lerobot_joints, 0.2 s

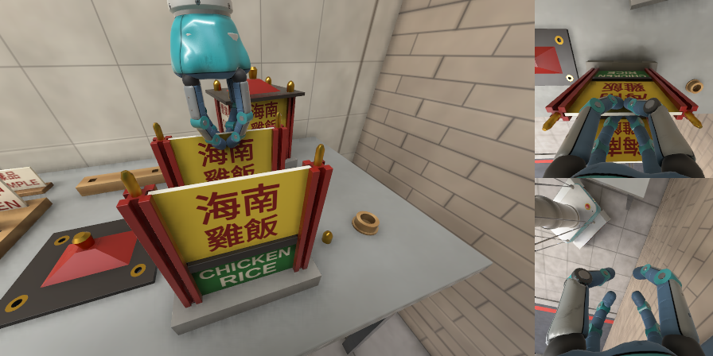R joints 109 114 -93 137 -68 89 -52, 273 -399 323, 0 0 -100, 8 -100 0, 37, tips 0 -25 123, 25 0 124, 0 25 123, -25 0 123. L joints 80 51 -71 120 -90 86 73, 375 141 210, 0 -4 -100, 98 -21 1, 5, tips 0 9 123, 10 0 122, 0 -10 123, -10 0 123. Torso joints 418. Base. Head 15 35. Camera 162 23 307, 79 21 -57, 26 -97 0
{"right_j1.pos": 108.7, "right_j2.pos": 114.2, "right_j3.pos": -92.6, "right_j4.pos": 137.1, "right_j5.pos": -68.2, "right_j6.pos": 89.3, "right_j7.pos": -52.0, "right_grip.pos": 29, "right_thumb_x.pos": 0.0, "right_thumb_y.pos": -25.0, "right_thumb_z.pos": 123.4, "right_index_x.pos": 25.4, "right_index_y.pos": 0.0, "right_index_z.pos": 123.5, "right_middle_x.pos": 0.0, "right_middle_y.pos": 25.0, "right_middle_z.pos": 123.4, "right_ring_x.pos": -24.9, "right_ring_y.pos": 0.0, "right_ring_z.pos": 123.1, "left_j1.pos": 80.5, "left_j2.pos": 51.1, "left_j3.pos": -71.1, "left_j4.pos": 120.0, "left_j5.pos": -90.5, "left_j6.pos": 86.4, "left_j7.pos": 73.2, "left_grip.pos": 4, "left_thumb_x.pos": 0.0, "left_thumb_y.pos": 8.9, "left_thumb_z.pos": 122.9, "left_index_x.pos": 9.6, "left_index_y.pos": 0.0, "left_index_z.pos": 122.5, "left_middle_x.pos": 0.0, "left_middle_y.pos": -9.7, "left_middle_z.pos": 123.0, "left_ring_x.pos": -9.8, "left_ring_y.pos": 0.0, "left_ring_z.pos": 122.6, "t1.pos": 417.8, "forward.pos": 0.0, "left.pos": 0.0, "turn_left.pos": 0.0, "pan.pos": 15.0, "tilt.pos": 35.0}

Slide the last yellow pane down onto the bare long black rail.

{"right_j1.pos": 108.7, "right_j2.pos": 114.2, "right_j3.pos": -92.6, "right_j4.pos": 137.1, "right_j5.pos": -68.2, "right_j6.pos": 89.3, "right_j7.pos": -52.1, "right_grip.pos": 29, "right_thumb_x.pos": 0.0, "right_thumb_y.pos": -25.5, "right_thumb_z.pos": 123.3, "right_index_x.pos": 26.0, "right_index_y.pos": 0.0, "right_index_z.pos": 123.5, "right_middle_x.pos": 0.0, "right_middle_y.pos": 24.7, "right_middle_z.pos": 123.3, "right_ring_x.pos": -24.6, "right_ring_y.pos": 0.0, "right_ring_z.pos": 123.1, "left_j1.pos": 80.5, "left_j2.pos": 51.1, "left_j3.pos": -71.0, "left_j4.pos": 120.1, "left_j5.pos": -90.4, "left_j6.pos": 86.4, "left_j7.pos": 73.2, "left_grip.pos": 6, "left_thumb_x.pos": 0.0, "left_thumb_y.pos": 11.3, "left_thumb_z.pos": 123.0, "left_index_x.pos": 11.9, "left_index_y.pos": 0.0, "left_index_z.pos": 123.0, "left_middle_x.pos": 0.0, "left_middle_y.pos": -11.6, "left_middle_z.pos": 123.2, "left_ring_x.pos": -11.8, "left_ring_y.pos": 0.0, "left_ring_z.pos": 123.0, "t1.pos": 417.8, "forward.pos": -0.2, "left.pos": 0.0, "turn_left.pos": 0.0, "pan.pos": 14.9, "tilt.pos": 35.0}
